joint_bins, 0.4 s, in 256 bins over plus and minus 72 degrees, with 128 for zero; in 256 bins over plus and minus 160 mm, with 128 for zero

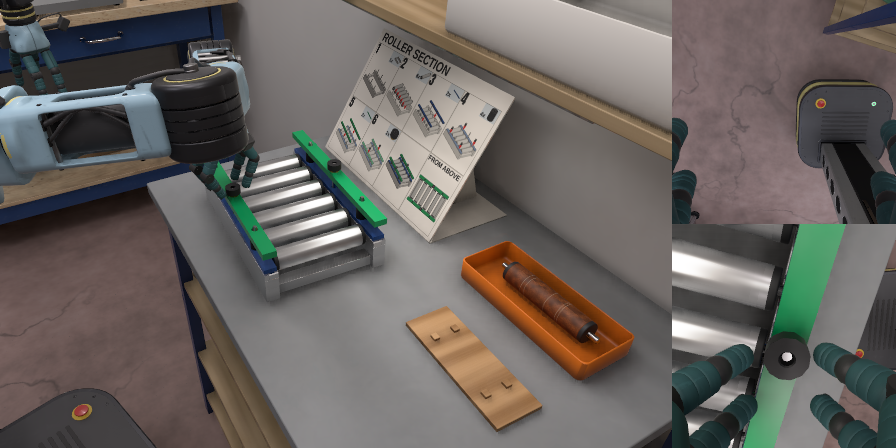R joints 103 51 -108 112 94 -79 -117, 441 -191 924, 0 0 -100, -100 7 0, 35, tips 18 -26 131, 19 26 131, -19 25 131, -19 -26 131. L joints 102 86 -91 137 -81 97 -39, 329 291 993, 0 0 -100, 0 -100 0, 112, tips 19 66 131, 19 -66 131, -19 -66 131, -19 66 131. Torso joints 676. Base. Camera -52 -954 1482, 57 57 -59, 71 -71 0

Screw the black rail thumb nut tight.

126 131 131 131 126 126 94 80 128 128 128 128 128 128 128 128 128 128 128 128 128 128 128 128 128 128 128 255 128 128 128 128 128 128 128 128 128 128 128 128 128 128 128 128
